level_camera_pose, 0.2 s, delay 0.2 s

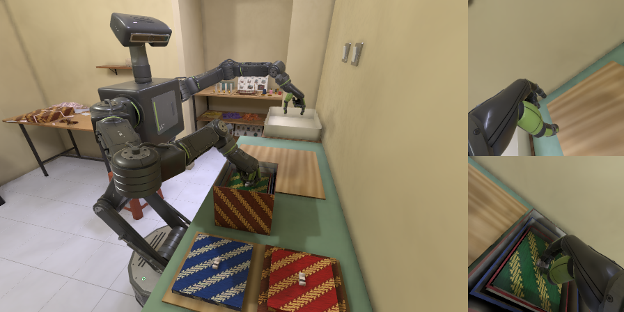R 50 440 624, 2 100 2, 97 -2 -24, 9, tips 15 36 124, 23 60 126, 6 60 125, -9 40 59, -21 37 54. L 303 302 1037, 1 100 0, -97 1 25, 43, tips 15 -7 125, 15 -86 126, 6 -44 75, -10 -40 66, -21 -39 60. Base. Camera 581, 0 47 88, 100 0 0
R513610406502600502597498476009t500500500i500500500m500500500r500500500l500500500 L576575509501600500403501525043t500500500i500500500m500500500r500500500l500500500 B500500500

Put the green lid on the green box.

R513609406503600502597498477014t500497500i500503500m500503500r500499500 L576575509501600500403501525042
